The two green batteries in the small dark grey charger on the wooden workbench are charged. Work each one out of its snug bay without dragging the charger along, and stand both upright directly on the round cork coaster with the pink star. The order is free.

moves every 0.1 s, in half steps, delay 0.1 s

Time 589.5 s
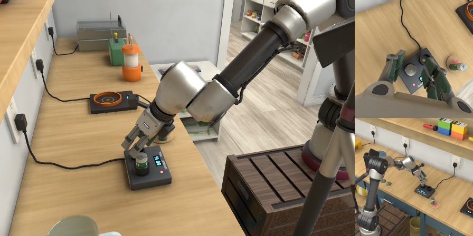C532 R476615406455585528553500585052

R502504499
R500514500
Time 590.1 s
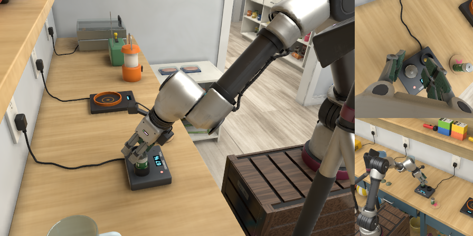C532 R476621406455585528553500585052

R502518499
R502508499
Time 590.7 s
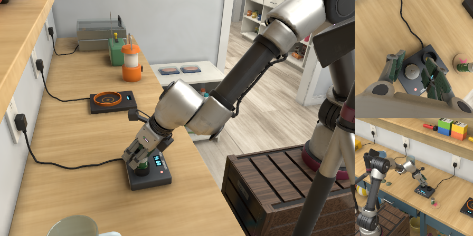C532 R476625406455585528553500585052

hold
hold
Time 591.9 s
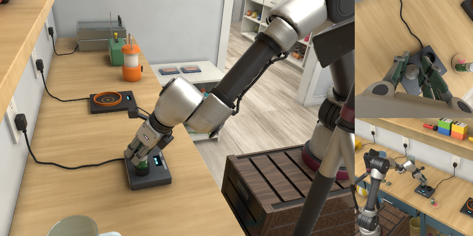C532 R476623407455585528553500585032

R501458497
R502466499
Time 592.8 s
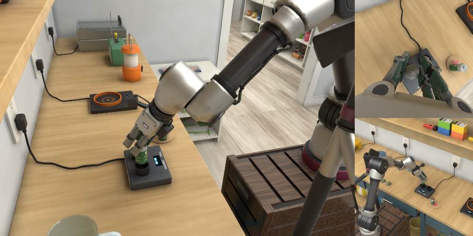C532 R476615407455585528553500585032

R511476543500502500500
R513478567500506500500
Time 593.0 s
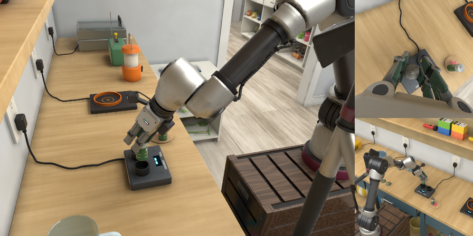C532 R476613409455585528553500585032

R517482590500514500500
R521490603502518499500
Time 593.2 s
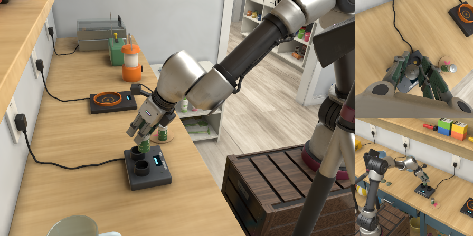C532 R477612417456585529555500583032

R521494609502520499500
R521494609503522501500
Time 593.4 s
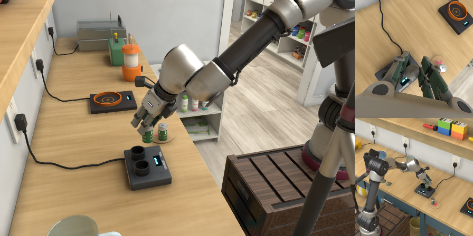C532 R479611428458585532561500579032

R521494607501522502500
R523496607500520500500
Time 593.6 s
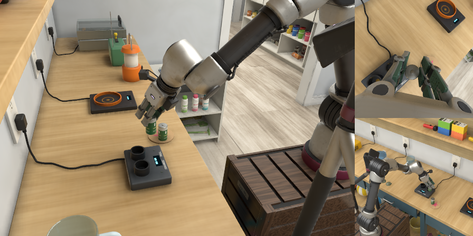C532 R481611440461585535567500574032

R523504607502520499500
R521512603502518499500
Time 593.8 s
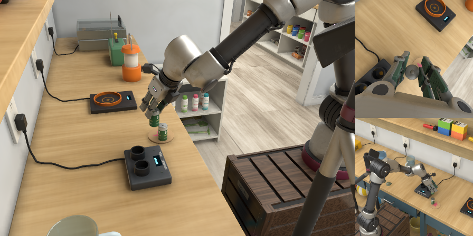C532 R483611451463585537572501570032

R518526587
R515540567
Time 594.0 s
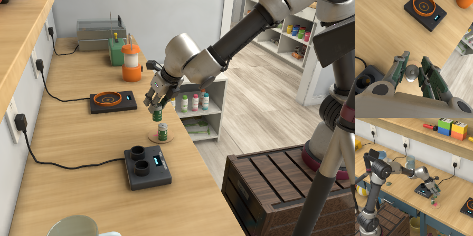C532 R485613462466585540576500565032

R509556537
R505564515
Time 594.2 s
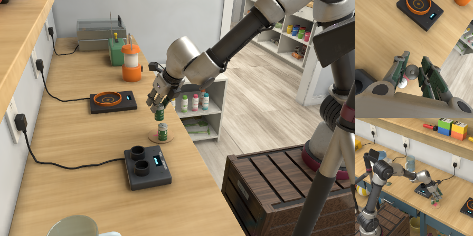C532 R486618468466585540576500565032

R503556501
R503544497
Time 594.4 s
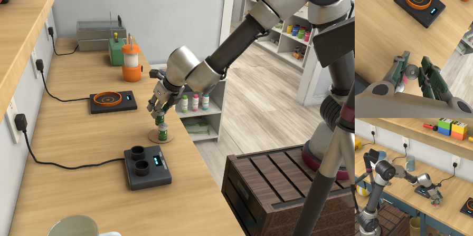C532 R486625469466585540576499565032

R503528497
R503516497
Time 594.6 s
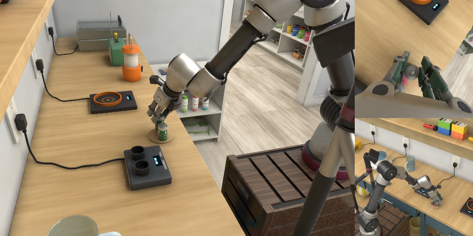C532 R486630469466585540576500565032

hold
R504498499
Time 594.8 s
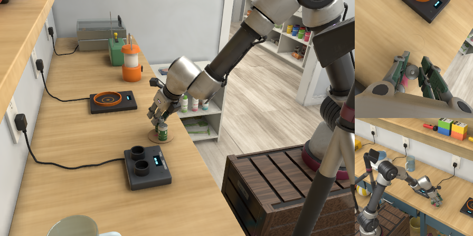C532 R486631469466585540576500565032

R502496499
hold
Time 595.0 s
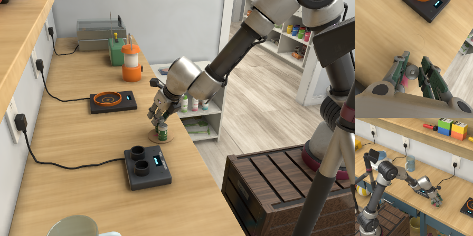C532 R486631469466585540576500565032

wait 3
R504500499
hold
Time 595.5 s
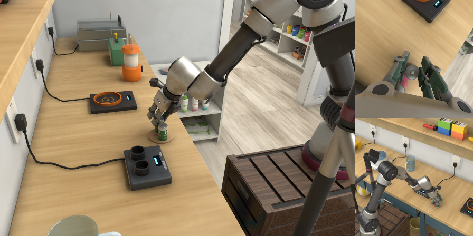C532 R486631469466585540576500565032

R502496499
hold
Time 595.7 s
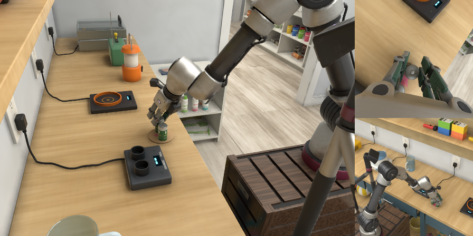C532 R486632469465585540576500565032

hold
hold
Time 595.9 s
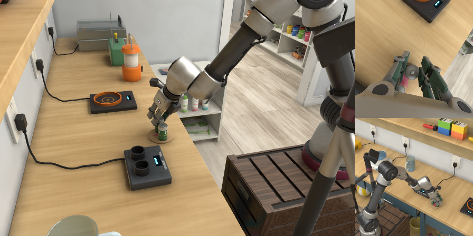C532 R486631469466585540576500565032

hold
hold
R504496499500500500510
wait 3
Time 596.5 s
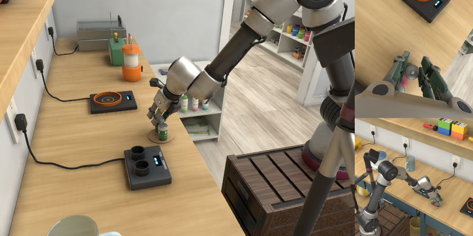C532 R486631469466585540576500565032

hold
hold
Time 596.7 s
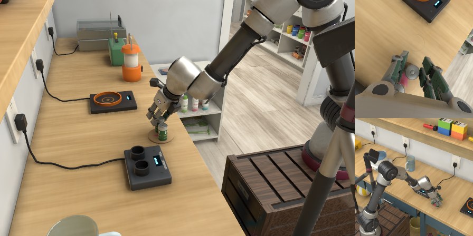C532 R486631469466585540576500565038

hold
R501488497
R501474497
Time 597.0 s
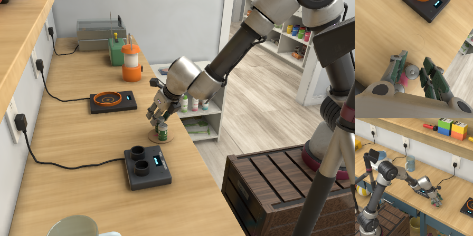C532 R486631469466585540576500565042

R503450497
R506432498501502502500
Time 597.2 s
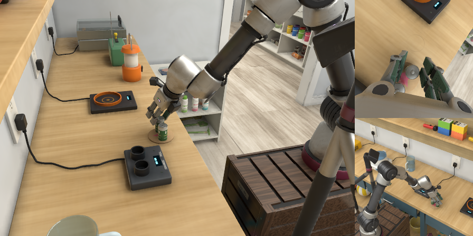C532 R486630469466585540576500565042

R516422490
R530422483500500500528
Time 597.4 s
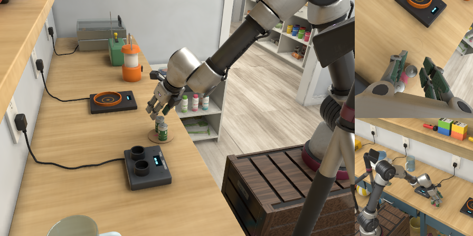C532 R486623469465585540576500565042

R536434477
R539450478
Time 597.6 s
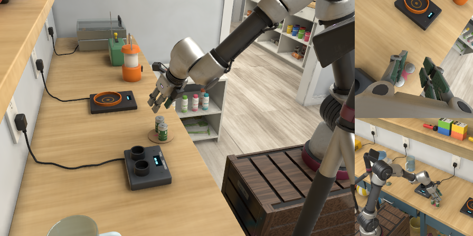C532 R489615467465585540576501565042

R529468481
R521480486
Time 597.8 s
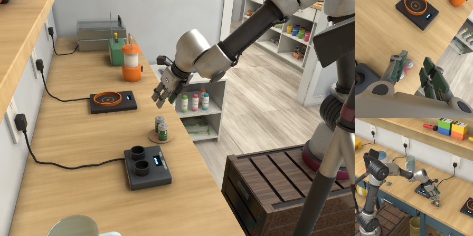C532 R493610465465585540576501565042

R511490494
hold
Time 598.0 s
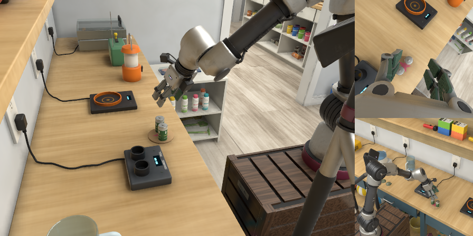C532 R495608464465585540576500565071

hold
hold
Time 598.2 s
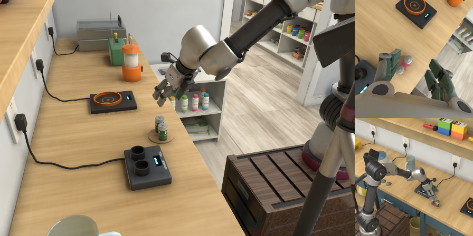C532 R495608464465585540576500565070

hold
hold
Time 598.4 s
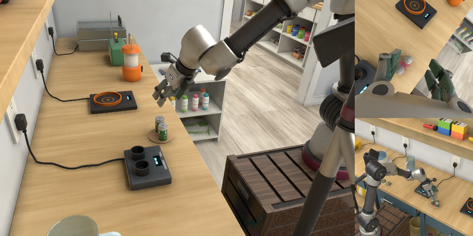C532 R495608464466585540576500565070

hold
hold
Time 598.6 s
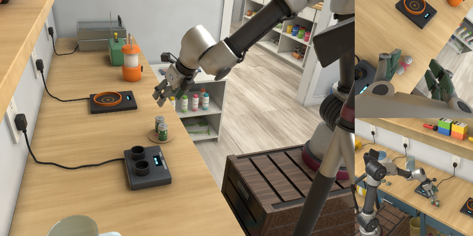C532 R495608464466585540576500565070

hold
hold
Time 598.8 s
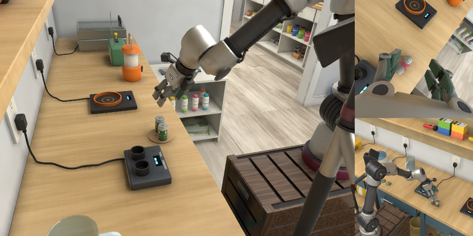C532 R495608464466585540576500565070

done
